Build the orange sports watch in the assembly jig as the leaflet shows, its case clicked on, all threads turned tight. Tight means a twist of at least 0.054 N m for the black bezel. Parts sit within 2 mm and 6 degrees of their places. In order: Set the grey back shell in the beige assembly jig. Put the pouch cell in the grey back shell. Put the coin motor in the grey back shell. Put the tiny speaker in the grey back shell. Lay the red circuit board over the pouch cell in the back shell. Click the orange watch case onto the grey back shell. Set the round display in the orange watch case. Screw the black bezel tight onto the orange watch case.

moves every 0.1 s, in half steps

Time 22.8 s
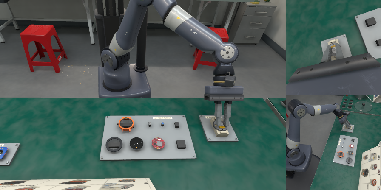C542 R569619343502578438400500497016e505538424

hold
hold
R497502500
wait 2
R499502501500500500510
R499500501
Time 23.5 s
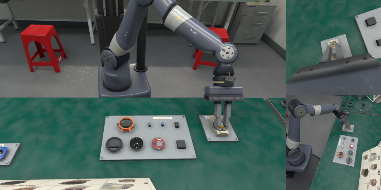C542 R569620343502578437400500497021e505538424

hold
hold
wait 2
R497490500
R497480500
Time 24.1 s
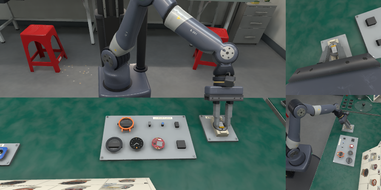C542 R569619343502578438400500497026e505538424

R489470500503506500500
R479464501506512500497
R469472502508520500500
R463482502511526500500
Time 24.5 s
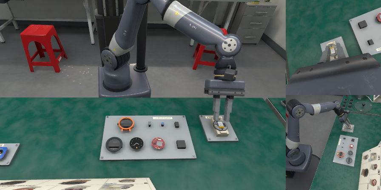C542 R566613343497580441400500506023e503537425

R460490502513530499500
R459492503514534497500
R460494505516536496500
R459496503516536496500
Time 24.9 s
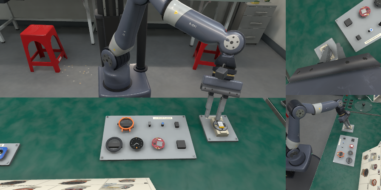C542 R557611344485586452405500530023e502537423

R459498503514534495500
R459500506513534493500
R459500506513536493500
R460500505513536493500
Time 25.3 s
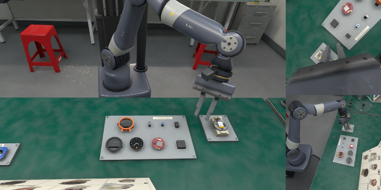C542 R549611345479591466416500554023e501537420

R463500505511536492500
R463500505511534492500
R463500505512534489500
R463500505512534489500
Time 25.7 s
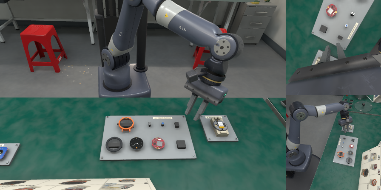C542 R541612346478595480433500574023e498537418

R463498505509534489500
R465500504509534489500
R465500504507534487500
R465500504507536487500
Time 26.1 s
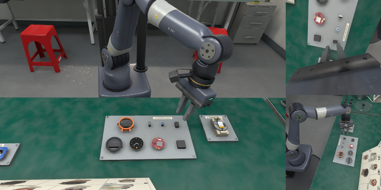C542 R534612346483598492454499589023e494536417

R465500504506536486500
R466502502506534486500
R469502502503532486500
R470502504502530487500
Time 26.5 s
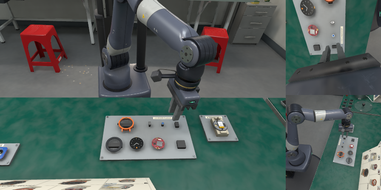C542 R527612347492600499478499598023e488534418

R472502502502526490500
R472506499503522492500
R472512502502516493500
R474516502499510496500
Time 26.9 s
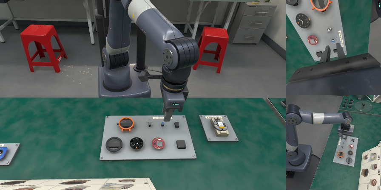C542 R521614347499600501495499600023e485533419

R483516500
R494512500
hold
R499500501
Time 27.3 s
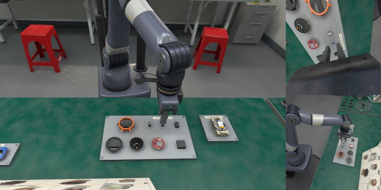C542 R519617347499600501497499600023e484533419

hold
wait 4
R499508501500500497500
R499516499
R499522499
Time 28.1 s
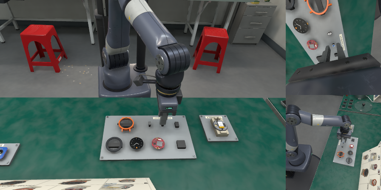C542 R519619347501600501497499600023e484533419

R499526501
R499520501
R500512500
hold
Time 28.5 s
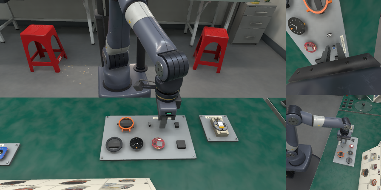C542 R519623347500600501497499600023e485534418

R499502501
R499500501499500499484
R499498501
hold
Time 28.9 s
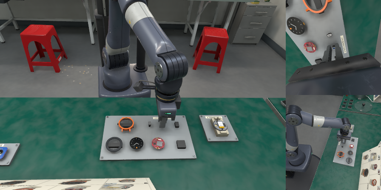C542 R519623347501600500497500600010e484533418

hold
hold
hold
R499500501
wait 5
R497492500
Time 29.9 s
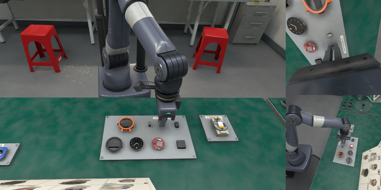C542 R519623347501600500497500600009e484533418

R500482500
R508468500
R521460499
R545464498
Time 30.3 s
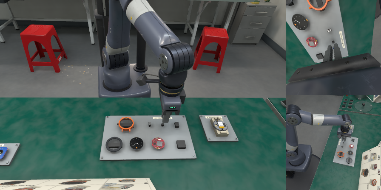C542 R522616347501600500497500600009e484533419

R572474497
R593484496
R603492495
R602498496
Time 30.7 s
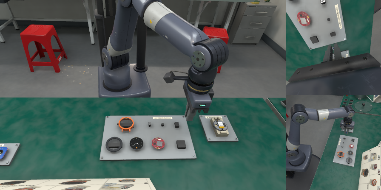C542 R543614346501600500497500600009e493537414

R596500496
R582502496
R569506497
R554512498
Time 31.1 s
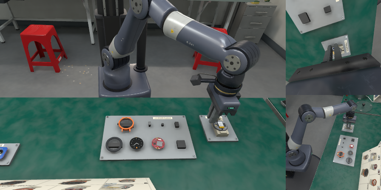C542 R560615345501600500497500600009e504544409

R537516498
R517516500
R504514501
hold
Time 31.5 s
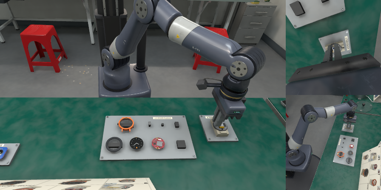C542 R564618345501600500497500600009e508546407

hold
hold
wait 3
R499504501
R499510501
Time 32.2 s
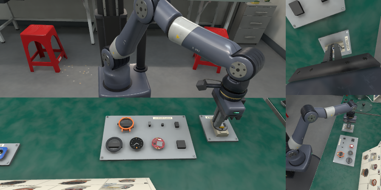C542 R564619345501600500497500600009e508546407

R499512501
R499508501
R499504501
R499502501
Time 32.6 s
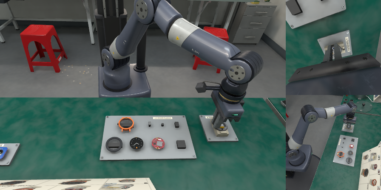C542 R564621345501600500497500600009e508547407

R497502500
R497502500
R499502501
hold
hold
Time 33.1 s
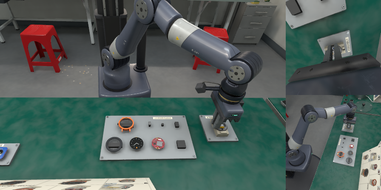C542 R564621345501600500497500600009e508547406

R499500501500500500510
hold
hold
hold
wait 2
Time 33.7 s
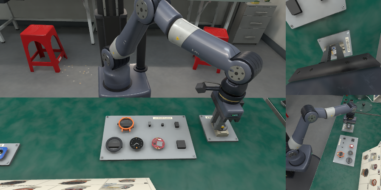C542 R564621345501600500497500600019e508547406

R497490500
R496480501
R490468501
R479460501500500500509
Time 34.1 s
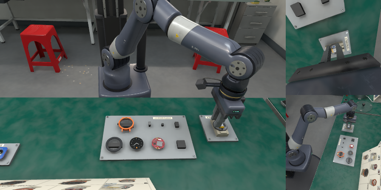C542 R563617345501600500497500600019e507546407

R455462502
R431472503
R409484504
R397492505
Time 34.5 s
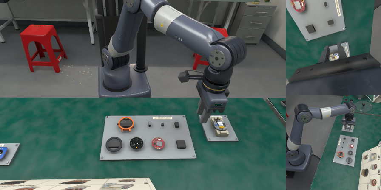C542 R547612345501600500497500600028e498540411

R391496505
R391500505500498500500
R397502505
R408502505
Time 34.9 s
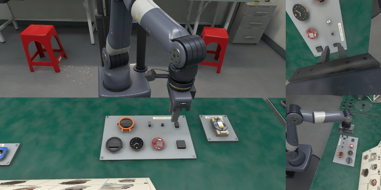C542 R525612346501600500496500600028e487534418

R421504504
R431508503
R448514503
R463518502
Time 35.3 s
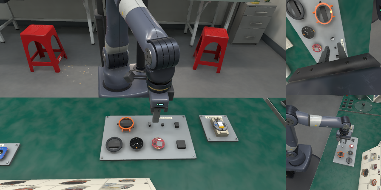C542 R512615346501600500496500600028e481532422

R482516501
R494512500
hold
hold
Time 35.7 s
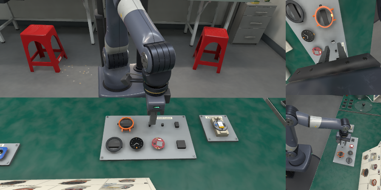C542 R510617346501600500496500600028e480532421

R499500501
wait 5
R500506500
R500514500501502499500
R500520503
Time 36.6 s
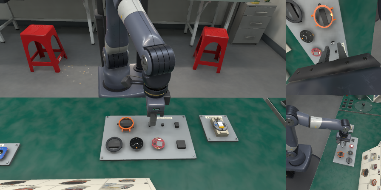C542 R510619346501600501497499600028e481532421

R499524501500502500500
R499520501
R500512500
R500504500
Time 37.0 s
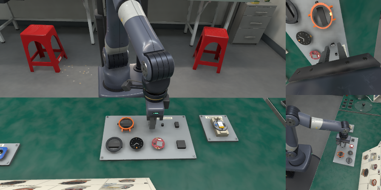C542 R511623346501600501497499600028e481532419

hold
R499498501500500500482
R499498501
hold
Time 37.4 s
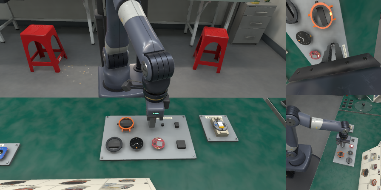C542 R510623347501600501497499600014e481533419

hold
hold
R499500501
R499502501500500500496
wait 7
R499494501
R500484500
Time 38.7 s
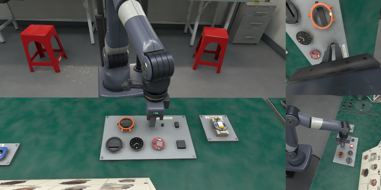C542 R510622347501600501497499600013e481532419

R508470500
R520462500
R544466499
R568474499
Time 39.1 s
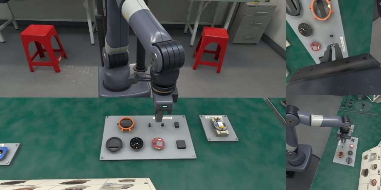C542 R518615346501600501497499600013e482532420

R588484499
R598492498
R603496498
R605498499
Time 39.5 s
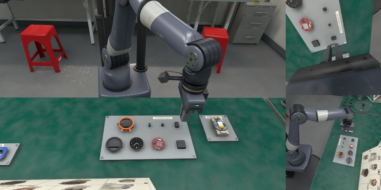C542 R539614346500600501497499600013e491536415

R605498499
R600498498499500499500
R595500498
R585500499
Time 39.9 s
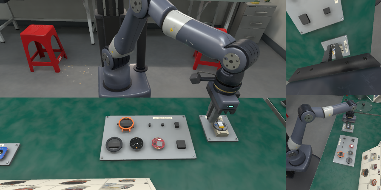C542 R561614345500600501497499600013e504543409

R572504500
R558508500
R544512499
R530516499
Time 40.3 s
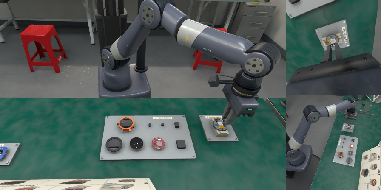C542 R573616345501600501497499600013e512550405

R514516500
R504510501
R499504501
hold
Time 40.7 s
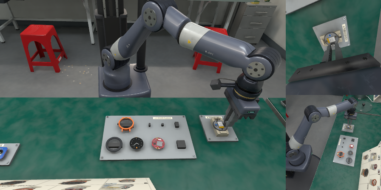C542 R574618345501600501497499600013e514552405

hold
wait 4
R499504501
R499510501500498500500
R499510501
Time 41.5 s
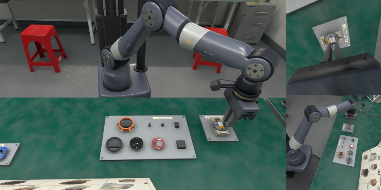C542 R574620345501600501497499600013e514552404

R499506501
R499504501
hold
R497502500
